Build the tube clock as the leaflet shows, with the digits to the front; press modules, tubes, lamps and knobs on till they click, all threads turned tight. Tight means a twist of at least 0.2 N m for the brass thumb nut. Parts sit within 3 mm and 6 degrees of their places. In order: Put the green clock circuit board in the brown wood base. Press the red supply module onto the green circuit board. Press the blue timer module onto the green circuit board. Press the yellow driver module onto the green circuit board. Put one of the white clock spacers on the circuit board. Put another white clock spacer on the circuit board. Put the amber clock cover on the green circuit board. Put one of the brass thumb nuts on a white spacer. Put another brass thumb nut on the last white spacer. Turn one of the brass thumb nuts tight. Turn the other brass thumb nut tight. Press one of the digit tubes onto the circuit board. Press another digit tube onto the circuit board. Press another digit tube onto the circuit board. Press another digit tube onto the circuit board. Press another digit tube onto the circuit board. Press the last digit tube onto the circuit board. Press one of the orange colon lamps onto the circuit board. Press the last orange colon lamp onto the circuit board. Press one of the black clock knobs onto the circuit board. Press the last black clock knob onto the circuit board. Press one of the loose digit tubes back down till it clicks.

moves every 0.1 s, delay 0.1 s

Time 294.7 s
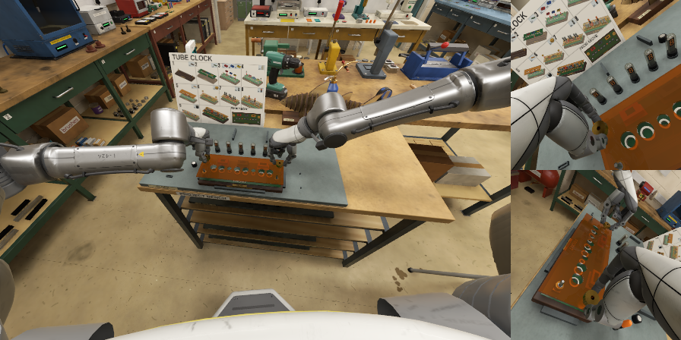C549 R521614358501600499405501530009t516533634i516568636m507547579r489543570e616522318 L455613365499600500486500401008t516466633i518433635m507453577r489456568e372560301 E496550

R500499498501540500500t501511497i502490497m500500497r500500497 L500499499500539499500t502473490i504527489m500500497r500500497
R500499499501544501500t500508498i501493498m500500497r500500497 L500499498500543499500t502478492i504523491m500500497r500500497
R500499499501548501500t500505499i501496499m500500497r500500497e492533509 L500499498499547499500t501484495i501516494m500500497r500499497
R499499499502548500500t500504499i500497499m500500497r500501497 L500500498499548499500t501488497i498514496m500500497r500499497
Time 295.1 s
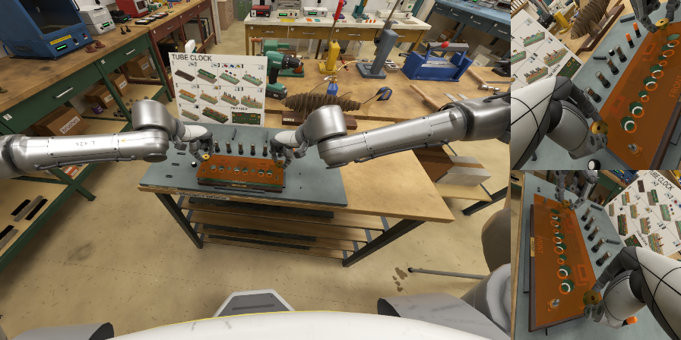C549 R521614357500600499437501578009t515532634i517568635m507547574r489543566e621538317 L455613365499600500434499425008t516467633i518432635m507453573r489456564e366553296 E496550

R499499499501548500500t500504499i500498499m500500497e470519524 L499499499500547499500t501490497i501512496m500500497r500499497e511482515
R499499499501548500500m500500499 L499499500500547500500t501491498i502511497m500500497r500499498
R498499499501551499500t501508498i501495499r500501500 L500499499500550500500t501493498i502510497m500499498
R498499500500554498500t501513496i501490497e449511529 L500499499499554500500t501489497i502514496r500498499
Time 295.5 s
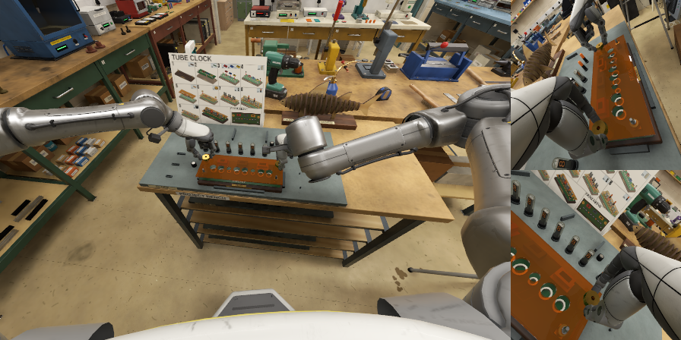C549 R521614358498600500501500600010t515531634i517569635m507547572r489544564e611546325 L455613365499600501401499483009t516467634i517432635m507453569r489455561e369545301 E496550

R498499500500556498500t502520494i503483495m500500499r500501499e443490529 L500499499499557500500t502485496i503517495e523512520
R499498499500550498500t502520494i503482494m500501498r500501498 L501499498499551500500t502483495i503519494
R499497499501531498500t502521493m500501497r500501498e466475514 L501499499498532501500t502483495
Rt502518494i502484494r500501498 L501499499t502485496i502516495e515508510
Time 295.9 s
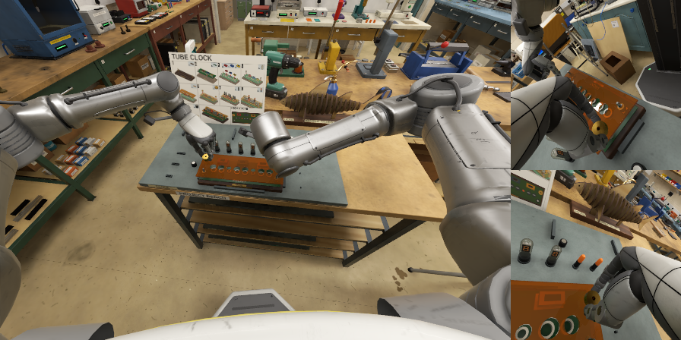C549 R521614357499600500566501575008t516533634i517568635m507548570r489546562e592546334 L455613365502600501415501552009t516467634i517433635m507452568r489453560e381549311 E496550

R500497499500502499500t501516495i502486495 Lt501488497i501513496e506504504
Rt501514496i502488496m499500499 Lt501491498i501510497
R500498500t501514496i502487496 Lt501493498i501507498
R500498500500499500500t500509498i501491498 L500499499500499501500t501496499i501505499
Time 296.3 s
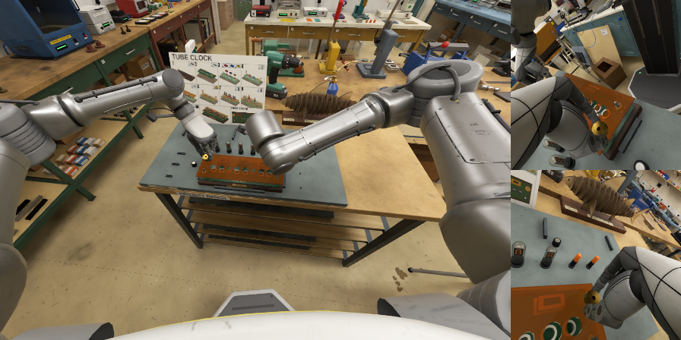C549 R521614357500600500570500572009t516533634i517568635m507548568r489547561e588541336 L455613365500600500417501556010t516468634i516432635m507452568r489453560e385551314 E496550

R500498500500496500500t500502499i500498499m501500500 L500499499500496500500t500499500i500501500
R500497500500487500500t500500499i500501500m501500501 L499498499501487500500t500499500i500500499
R500498500500468500500t500500499 L499499499501468501500t500501500i500500499
R500499499500452500500i500501500e537492483 L499499498500452501500i500499500
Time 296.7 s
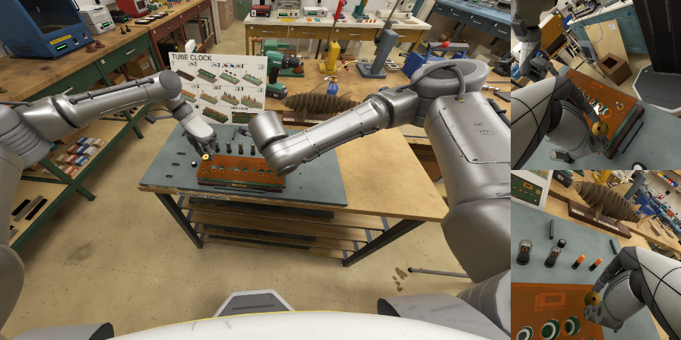C549 R520613357500600500559501580011t515531634i516569635m508548569r489547561e590541335 L455613365500600500410500545011t515469634i516430635m507452568r489453560e383550312 E496550

R501499498501446500500t500500501i500501500 L500499498500446500500t500502500
R502498498501447500500t500500501i500502500e546489475 L499499499501447499500t500502500i500499500
R502499499500449501500i500501500 L500500499501449499500i500500499
R501499500500452501500m500500501r500499501 L501499498501452499500
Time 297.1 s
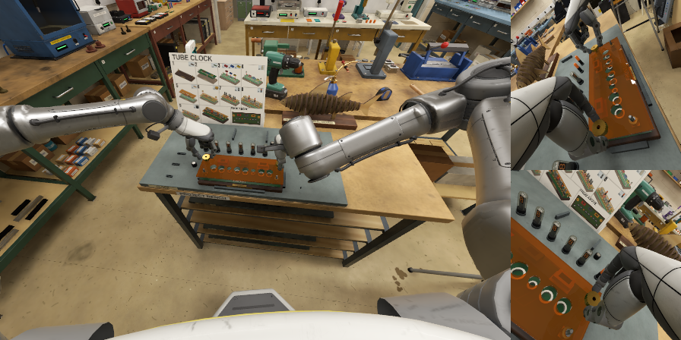C549 R520614357501600500490500599013t515530634i516571635m508548569r489547561e606538327 L455614365499600499404498472015t515471634i516428635m507452568r489453560e371546302 E496550

R501501500500452501500t500499499m500499502r500499502 L502501497501453499500i500501500e490527487
R501500500500450501500 L501499498502451500500
R501499500499451501500e507469489 L500499499502451499500
R501498500500459501500m500500502r500499503 L501498500502459499500
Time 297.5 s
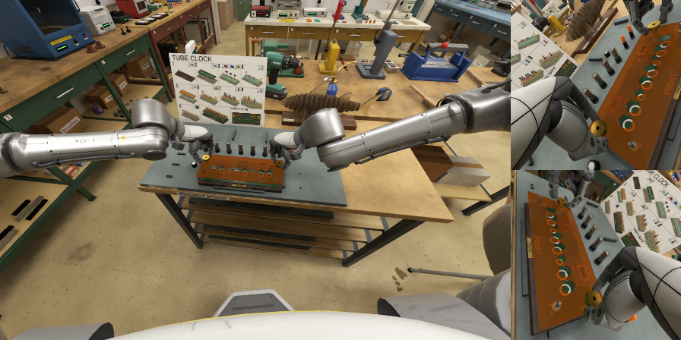C549 R520614357501600500429501570013t515530634i516571635m508547571r489546562e618532319 L455614365499600499443499418015t515471634i516428635m507452568r489453560e366552296 E496550

R500498500500467502500i500501500m499500505r500499505e480457504 L501500499501466500500i500499500m500501502r500501502
R499499498499471501500m499500505r500499506 L500500499501470501500m500501506r500503506
R498499499499474501500t500499501m499501504r500499505 L500499499501473501500m500502508r500503507
R498498501500481500500m500500502 L499499499500480501500m499500505r500502507e512505512
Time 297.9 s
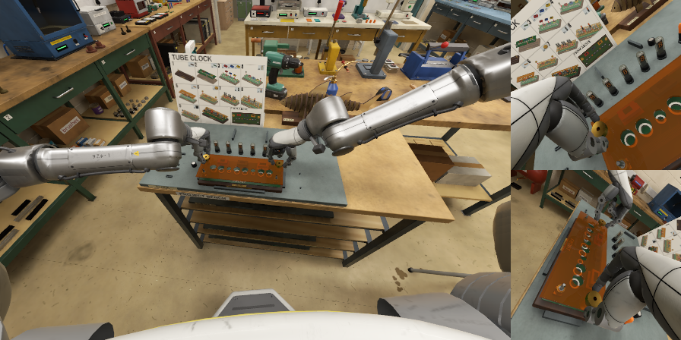C549 R520614357500600500404500529014t515529633i516573635m507547575r489544568e611515319 L455613365500600500487500401014t515471634i516428635m507453572r489455564e370560299 E496550

R500494505502488500500m500500502e441455507 L499499499500486501500m499500502r500501505
R501496501501489499500t500501500m500500502e477490505 L499499499500488501500m500500502r500500503
R502500497500489500500m500500502e501510505 L502499499500488500500r500500502
R504502496499489499500m500500502e503513506 L503499499500489500500m500500502
